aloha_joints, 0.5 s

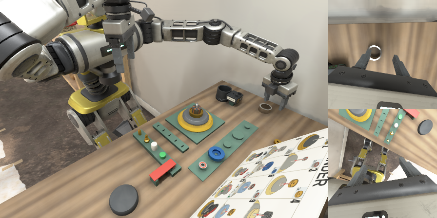R joints 118 24 -69 121 -51 102 -103, 229 -52 1072, 0 0 -100, 50 -87 0, 92. L joints 94 30 -111 40 92 -76 -105, 626 383 840, 11 24 -96, 90 -43 0, 62. Torso joints 319. Base. Camera 639 -371 1289, -50 60 -63, 78 63 -1
[1.635, 0.520, -1.935, 0.692, 1.605, -1.330, -1.824, 0.56, 2.055, 0.414, -1.202, 2.114, -0.884, 1.772, -1.804, 0.84, 0.319, 0.000, 0.000, 0.000]

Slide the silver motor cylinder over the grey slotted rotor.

[1.636, 0.621, -1.946, 0.866, 1.568, -1.299, -1.744, 0.56, 2.053, 0.416, -1.202, 2.114, -0.884, 1.773, -1.805, 0.84, 0.319, 0.000, 0.000, 0.000]
